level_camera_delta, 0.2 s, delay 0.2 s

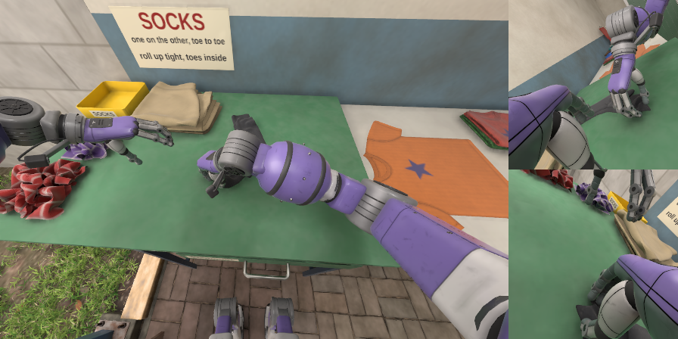R -117 442 266, 0 100 1, -78 -1 63, 29, tips 15 27 123, 21 70 125, 4 72 124, -12 71 122. L -278 353 308, 34 93 14, -86 37 -35, 92, tips 15 7 124, 21 -100 126, 4 -100 125, -13 -101 122. Base. Head 0 55. Camera 1277, 0 82 57, 100 0 0

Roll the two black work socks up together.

R500503500499500500485t501508499i500493500m500494500r500494500 L500501499500500500499t500500500i500501499m500501499r500500500 B500500500
